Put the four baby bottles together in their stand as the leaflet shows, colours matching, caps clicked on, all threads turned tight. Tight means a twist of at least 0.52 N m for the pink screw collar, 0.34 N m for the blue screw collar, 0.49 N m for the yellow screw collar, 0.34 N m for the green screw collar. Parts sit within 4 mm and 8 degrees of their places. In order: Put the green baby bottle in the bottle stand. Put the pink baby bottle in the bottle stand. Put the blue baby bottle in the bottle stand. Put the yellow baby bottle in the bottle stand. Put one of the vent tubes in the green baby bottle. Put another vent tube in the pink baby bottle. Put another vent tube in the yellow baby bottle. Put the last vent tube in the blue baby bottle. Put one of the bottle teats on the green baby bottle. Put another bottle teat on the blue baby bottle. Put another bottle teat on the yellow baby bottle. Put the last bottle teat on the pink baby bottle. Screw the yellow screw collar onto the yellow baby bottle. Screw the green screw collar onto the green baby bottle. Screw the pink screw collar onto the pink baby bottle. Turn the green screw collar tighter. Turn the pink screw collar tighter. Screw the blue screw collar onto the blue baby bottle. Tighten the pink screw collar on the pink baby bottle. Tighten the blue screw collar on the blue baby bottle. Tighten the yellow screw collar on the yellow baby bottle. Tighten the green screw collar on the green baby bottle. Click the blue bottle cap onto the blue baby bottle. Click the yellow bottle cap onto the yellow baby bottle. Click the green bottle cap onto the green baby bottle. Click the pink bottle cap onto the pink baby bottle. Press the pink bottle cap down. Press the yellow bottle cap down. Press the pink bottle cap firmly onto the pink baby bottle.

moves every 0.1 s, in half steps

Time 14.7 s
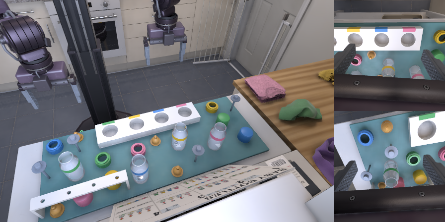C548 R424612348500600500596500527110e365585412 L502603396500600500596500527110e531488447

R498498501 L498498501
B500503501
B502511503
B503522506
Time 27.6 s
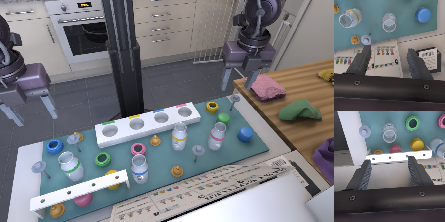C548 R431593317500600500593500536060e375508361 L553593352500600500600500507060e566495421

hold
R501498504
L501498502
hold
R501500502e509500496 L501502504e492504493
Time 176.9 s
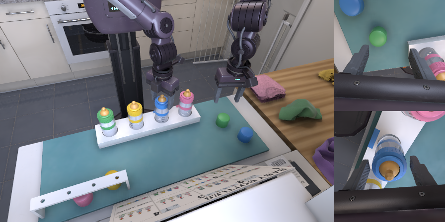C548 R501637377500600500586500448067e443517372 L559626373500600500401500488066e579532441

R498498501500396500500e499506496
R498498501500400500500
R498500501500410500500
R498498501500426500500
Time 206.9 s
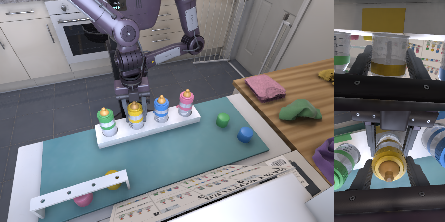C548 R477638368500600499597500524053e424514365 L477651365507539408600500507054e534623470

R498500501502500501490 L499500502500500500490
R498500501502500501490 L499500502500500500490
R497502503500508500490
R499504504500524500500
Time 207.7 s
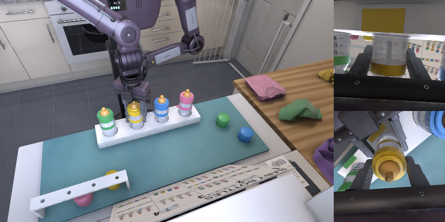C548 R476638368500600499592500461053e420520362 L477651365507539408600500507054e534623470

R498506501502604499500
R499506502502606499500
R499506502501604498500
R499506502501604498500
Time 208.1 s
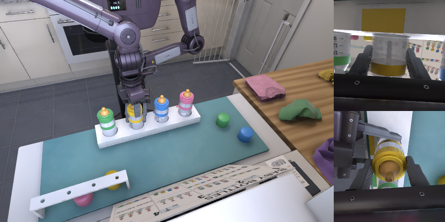C548 R476638368500600500537500407053e416527358 L477651365507539408600500507054e534623470

R499506502501604498500
R499506502501604498500
R499506502501604498500e490526493
R499506502501604498500
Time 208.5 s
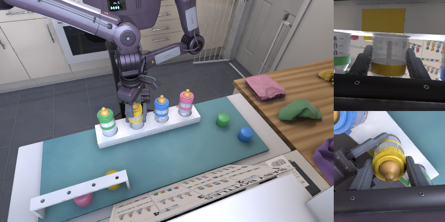C548 R476638368499600500461500408053e413533356 L477651365507539408600500507054e534623470

R499504502501604498500
R500504500499604498500e493518496
R500504500498606499500
R500504500498606499500
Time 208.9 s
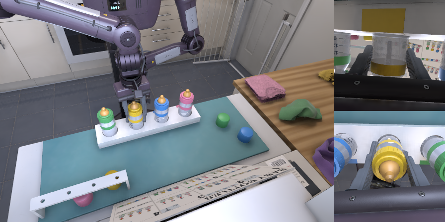C548 R476638368499600500407500463053e412537355 L477651365507539408600500507054e534623470

R498504499498604499500e491522495
R498504499499604498500
R498504499498604499500e497518497
R498504499498604499500e500506500
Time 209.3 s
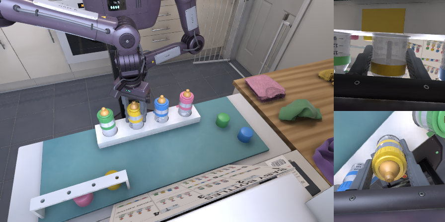C548 R476638368500600501408500539053e410541354 L477651365507539408600500507054e534622470

R498504499498604499500e506494502
R498504499498604499500
R498504499500604500500e504500501
R498502499500604500500e506496502
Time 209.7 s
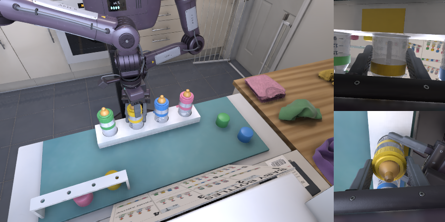C548 R477638368501600501462500593053e410541355 L477651365507539408600500507054e534623470

R498502501499604502500
R498502501499604502500e504502499
R498502501500604500500e506494502
R498502501500604500500
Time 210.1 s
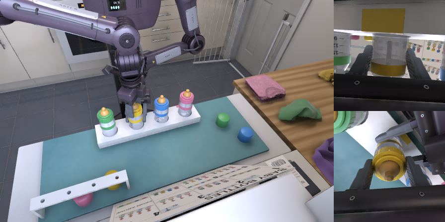C548 R476638368501600500538500593053e410540355 L477651365505539408600500506054e535622470

R498502501500600500500
R498502501500590500500e496518499
R499502502500568500500
R499502502500536500500
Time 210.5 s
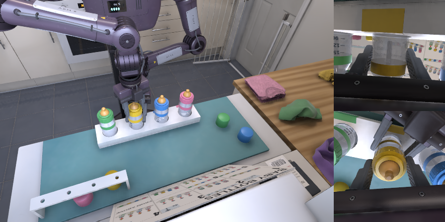C548 R476638368500600499579500561053e409543354 L476651365504539408600500504054e537623470

hold
hold
R499502502500508500514 L502500501500492500522
hold
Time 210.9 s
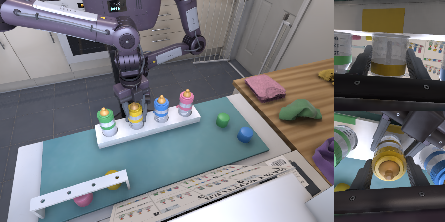C548 R476638368500600499580500560053e409544354 L476651365504539408600500505054e536623470

hold
hold
hold
hold
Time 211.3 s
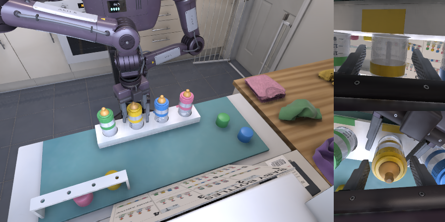C548 R476639368500600500582500558067e409544354 L477652365507539408600500507076e534623470

R499496502500498500500 L501498504
R499492502500484500500 L500498515e503492503
R499488502500466500500 L498500529
R501480502500444500500e510454507 L497500547
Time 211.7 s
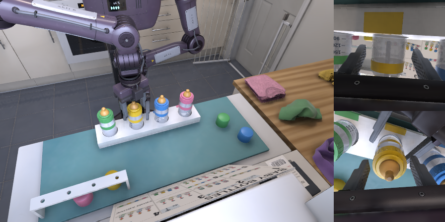C548 R476637368500600500569500572067e409542354 L476652369507539408600500508076e535622471

R501472502500424500500e510444509 L495500561
R499464502500408500500e504454509 L491498560
R499464502499398502500e502460509 L487498550
R498464499500394500500e500458513 L481500530
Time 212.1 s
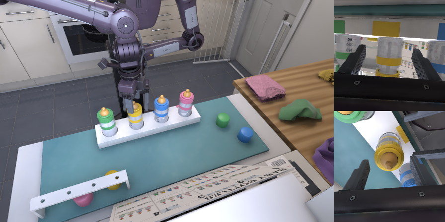C548 R476630368500600500505500600067e410531356 L474652381507539408600500507076e535622478

R498464499500394500500 L472500509e469508514
R494464500500396500500 L453500490e443514510
R488468499500396500500e485476508 L435498481
R477476493500398500500 L424498476
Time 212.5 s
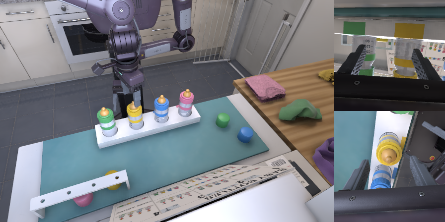C548 R475622367500600500432500573067e408523359 L463651378507539408600500508076e524625479

R469486491500398500500 L425500472
R467494490498396499500 L442500469
R468496489498394499500e475476514 L462498466
R469498491499394502500 L482498453
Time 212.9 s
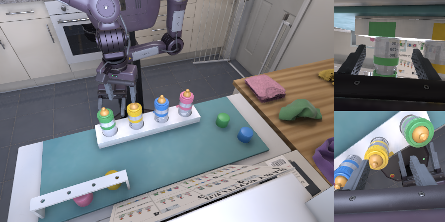C548 R467621364500600500400500502067e402518361 L451652370507539408600500508076e510626473

R469498491499394502500 L498498441
R467498490500394500500 L505498441
R466498488500394500500 L504500449e498498464
R465498490500394500500e467502505 L502498465
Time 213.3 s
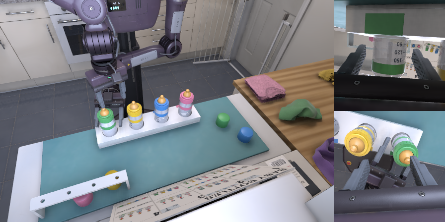C548 R460621361500600500430500429067e396515364 L452652357507539408600500508076e508626465

R467500490500394500500e463518500 L503498482
R467506492500394500500e466528496 L502498494
R471510494498396499500e468530495
R479520494498398499500e481526494
